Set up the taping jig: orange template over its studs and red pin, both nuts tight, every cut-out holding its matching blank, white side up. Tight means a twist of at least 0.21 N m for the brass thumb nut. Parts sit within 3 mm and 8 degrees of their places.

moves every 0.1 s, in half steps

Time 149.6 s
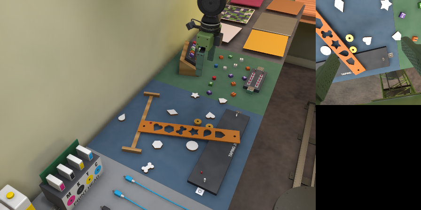C542 R540635452500600500550500586104e624499420

hold
B500503500
B500512500
B500525500
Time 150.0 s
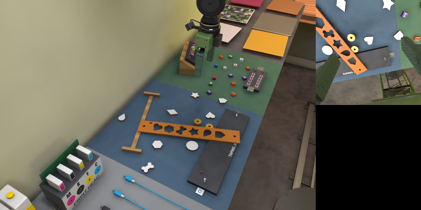C542 R539635449500600500550500586104e623499418

B500537500
B500546500
B500553500
B500557499
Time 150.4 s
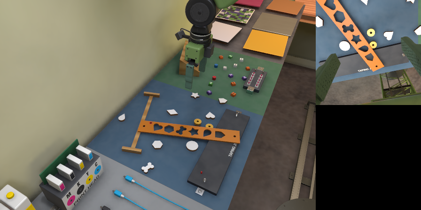C542 R528635431500600500550500586104e613499402

B500559499
B500559500
B500555500
B499549500
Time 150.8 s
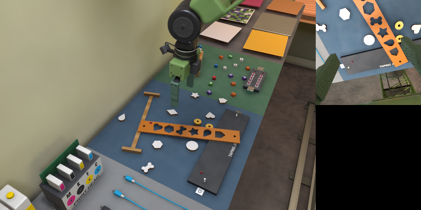C542 R517635411500600500550500586104e601499380

B499541500
B501531500
B501519500
B499507500
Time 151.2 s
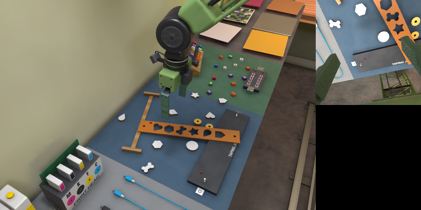C542 R509635399500600500550500586104e593499367

hold
hold
hold
hold
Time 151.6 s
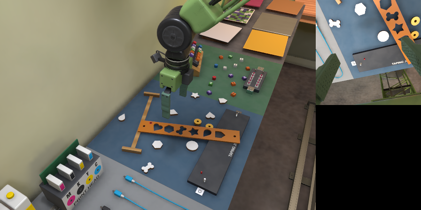C542 R510635399500600500550500586104e594499367

hold
hold
R503518508500496500469
R508538517500492500500
R514560527500488497500
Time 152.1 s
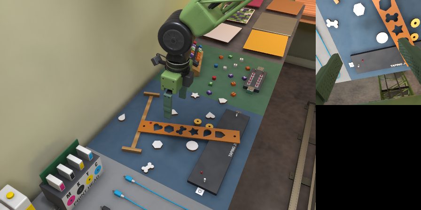C542 R511640401500600500548500588088e592500369

R519574531502486499500
R521586537502484499500
R521586539502482499500
R521588539500482497500
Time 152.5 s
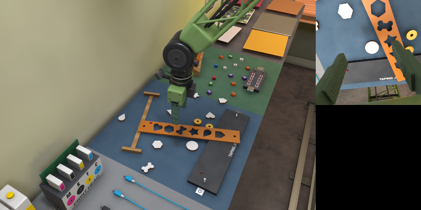C542 R515657408501600501537499593073e583506377

R521588539502482496500
R520584535502482496500
R518576532502484499500
R514560524502488499500
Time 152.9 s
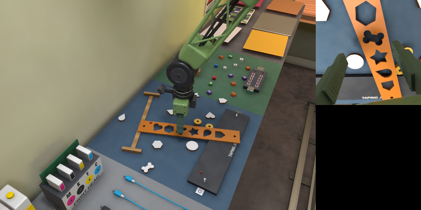C542 R519676416503600502524497597073e573515387

R508540514502492499500
R504518505500494500500
hold
hold
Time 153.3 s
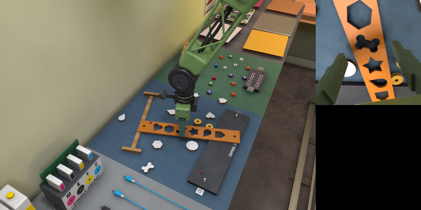C542 R521681418504600502519497598073e570518390

hold
R498514501
R498526501502500499500
R498530501
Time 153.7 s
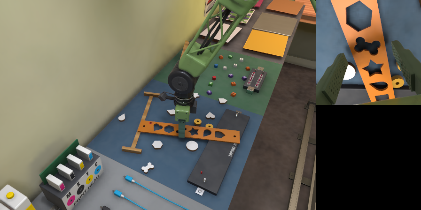C542 R520684418504600503519497598073e567520391

R502524499
R503516500
hold
hold
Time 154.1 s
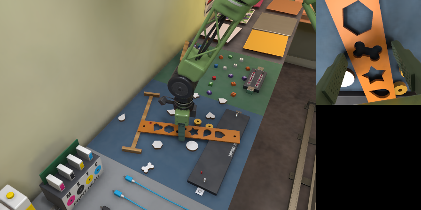C542 R521688418504600503519496598073e565522392

hold
R500500500501500502460
R500500500501500502460
R500500500500500500460
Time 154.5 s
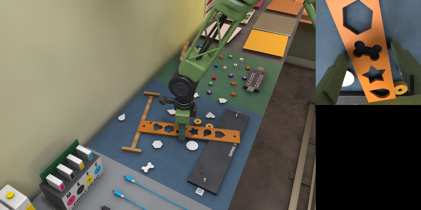C542 R521687418504600503519496598066e565522392

R498500501500500500460
R500500500500500500490
R500500500500500500490
R500500500500500500490
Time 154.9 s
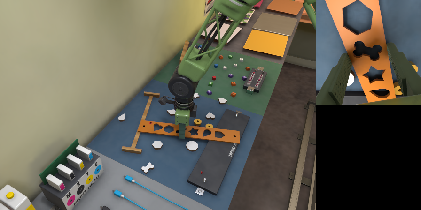C542 R521687418504600503519496598057e565522392

hold
hold
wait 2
R500482500
R500466500500498500500
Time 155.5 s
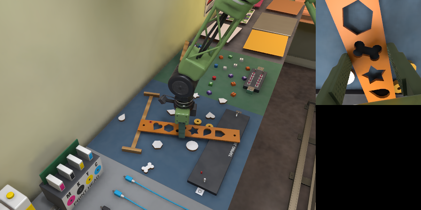C542 R520685418504600503519496598057e566521391

R506460495500486500500
R511464491497474500500
R520470484497468500500
R529480479497468500500
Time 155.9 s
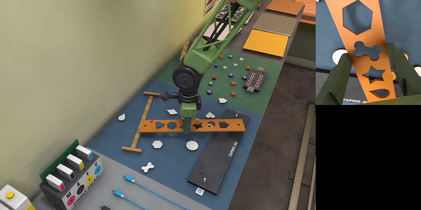C542 R524678416503600503499497600057e573515388

R536490474498468501500
R539494472497468502500
R539496469496466501500
R542498469497466500500
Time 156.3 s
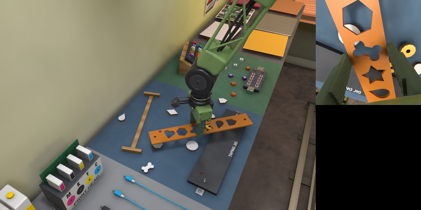C542 R532677409501600501474499597057e578511385

R542500469498468501500
R543498468498468501500
R537498473498472501500
R529500479499478498500
